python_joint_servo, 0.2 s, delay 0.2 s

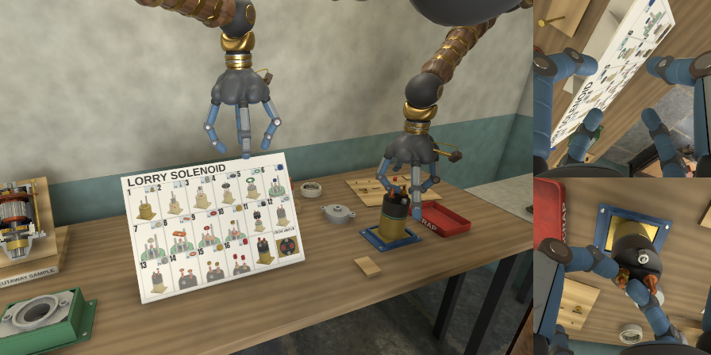R joints 23 96 -126 132 -112 59 -126, 404 -47 149, 0 0 -100, 50 87 0, 19, tips 0 -19 163, 142 0 161, 1 20 162, -142 0 161. L joints 78 98 -99 129 -90 78 -49, 505 384 319, 0 0 -100, -17 -99 0, 83, tips 0 51 179, 52 0 179, 0 -51 178, -52 0 179. Torso joints 455. Base. Camera -191 553 569, 86 -28 -43, -32 -95 -3
right.servo_j([0.397, 1.675, -2.207, 2.311, -1.956, 1.038, -2.200])
right.gripper.move(0.019)
right.move_thumb(0.000, -0.019, 0.163)
right.move_index(0.142, 0.000, 0.161)
right.move_middle(0.001, 0.020, 0.162)
right.move_ring(-0.142, 0.000, 0.161)
left.servo_j([1.367, 1.707, -1.724, 2.259, -1.567, 1.367, -0.856])
left.gripper.move(0.083)
left.move_thumb(0.000, 0.051, 0.179)
left.move_index(0.052, 0.000, 0.179)
left.move_middle(0.000, -0.051, 0.178)
left.move_ring(-0.052, 0.000, 0.179)
torso.move(0.455)
base.move(0.000, 0.000, 0.000)

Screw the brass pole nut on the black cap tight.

right.servo_j([0.402, 1.668, -2.201, 2.307, -1.951, 1.046, -2.159])
right.gripper.move(0.010)
right.move_thumb(0.000, -0.014, 0.163)
right.move_index(0.147, 0.000, 0.157)
right.move_middle(0.000, 0.016, 0.162)
right.move_ring(-0.146, 0.000, 0.158)
left.move_index(0.051, 0.000, 0.179)
